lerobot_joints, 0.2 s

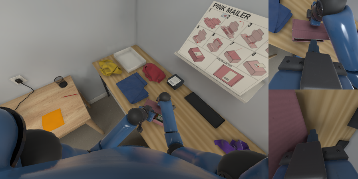R joints -8 4 93 -9 -80 -58, 524 -190 68, 30 -12 -95, 87 -38 32, 0. L joints -47 -8 130 -1 -83 18, 366 -84 238, 45 -45 -77, -52 -84 18, 0. Torso joints 775. Base. Camera 99 6 888, 55 5 -83, 9 -100 0
{"right_j1.pos": -8.0, "right_j2.pos": 4.0, "right_j3.pos": 92.6, "right_j4.pos": -9.4, "right_j5.pos": -80.4, "right_j6.pos": -58.2, "right_grip.pos": 0, "left_j1.pos": -46.8, "left_j2.pos": -8.2, "left_j3.pos": 130.1, "left_j4.pos": -1.1, "left_j5.pos": -82.8, "left_j6.pos": 18.5, "left_grip.pos": 0, "t1.pos": 774.7, "forward.pos": 0.0, "left.pos": 0.0, "turn_left.pos": 0.0}

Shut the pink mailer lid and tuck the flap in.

{"right_j1.pos": -8.3, "right_j2.pos": 3.7, "right_j3.pos": 92.7, "right_j4.pos": -10.0, "right_j5.pos": -80.0, "right_j6.pos": -58.0, "right_grip.pos": 0, "left_j1.pos": -46.8, "left_j2.pos": -8.1, "left_j3.pos": 130.3, "left_j4.pos": -0.9, "left_j5.pos": -82.8, "left_j6.pos": 18.4, "left_grip.pos": 0, "t1.pos": 774.5, "forward.pos": 0.0, "left.pos": 0.1, "turn_left.pos": 0.0}
